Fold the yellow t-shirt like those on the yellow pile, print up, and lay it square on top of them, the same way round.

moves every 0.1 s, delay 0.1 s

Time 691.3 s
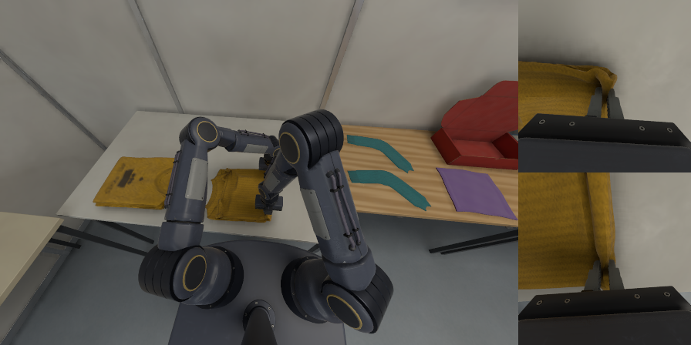C556 R513692324500600499599500490012e526558308 L518692373500600500599500489008e461590341 E506556

R523499506 L521499506500499500500
R519499505500499499500 L518499504
R514499503 L513499503
R508499501 L508499502
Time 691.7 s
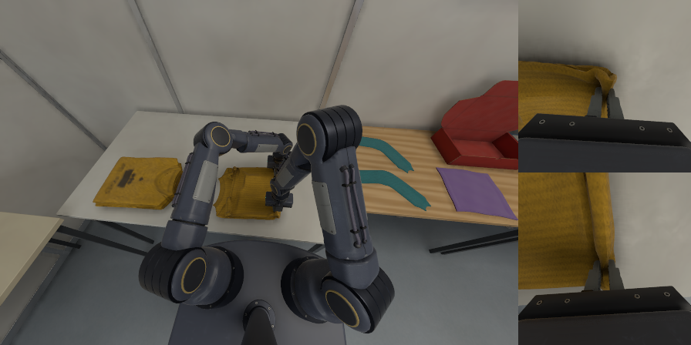C556 R523692327500600499600500491012e534558310 L527692376500600500600500491008e469594341 E506556

R504499500 L504499501
R501498500 L501498500
R500496500 L500495500
R498491499 L498490500
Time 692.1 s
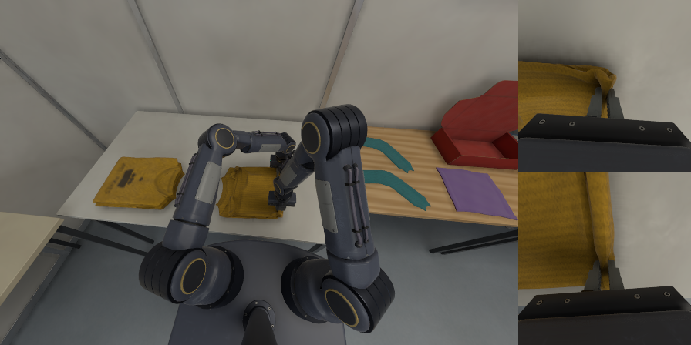C556 R526692328501600499600499491012e536557310 L530692376500600500600500490008e471595341 E506556

R497486499 L497486499
R494480499 L494481499
R492477499 L492476500
R489474500 L489473501
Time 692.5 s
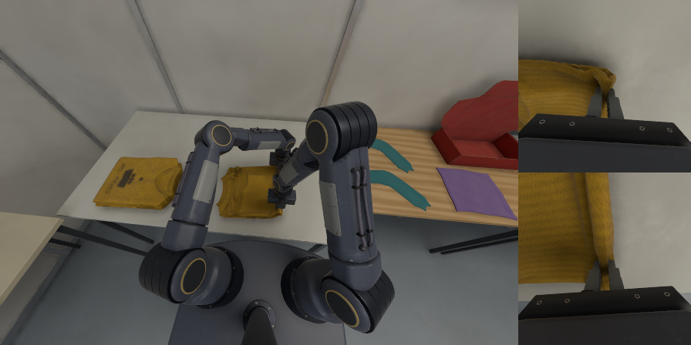C556 R524686328501600499600499491012e537553306 L528686376500600500600500490008e469591340 E506556

R485474501 L486473500
R481474501 L481473501500500499500e478485497
R478475501500500499500 L477475501500500498500
R475477501500500498500 L474478501500499498500
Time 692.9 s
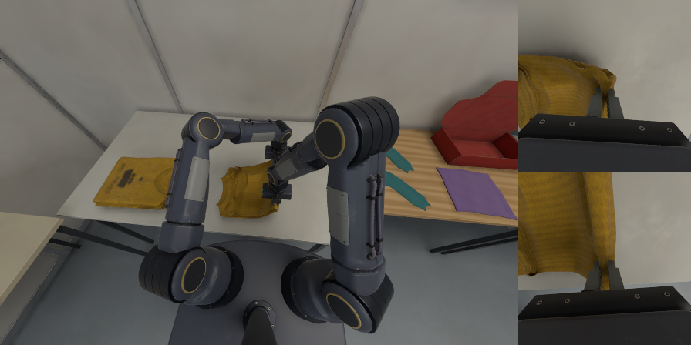C556 R518675329501600499600499491012e537546299 L522674377500600500600500490008e461583339 E506556

R472479501500500498500 L473479501500499498500
R472484501499500498500 L472483501500500498500
R473488502499499498500 L472487502
R472489502500499498500 L471489502499500498500
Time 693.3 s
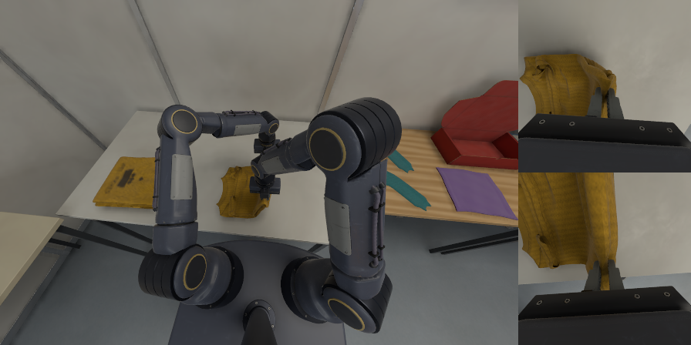C556 R507666330504600499600496491012e532544293 L511666378504600500600496491008e450576337 E506556

R471490501500500498500 L471490502
R471492501500500498500 L471492501500499498500
R474495501500500498500 L473494501
R478497501 L478496501500500498500
